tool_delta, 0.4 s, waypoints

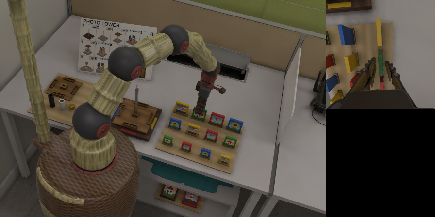R 321 1365 1291, -1 100 -1, 33 1 94, 30. Base. Camera 1454, 7 73 68, 100 -9 0

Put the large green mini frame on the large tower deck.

R500500521500501500500 B500500500
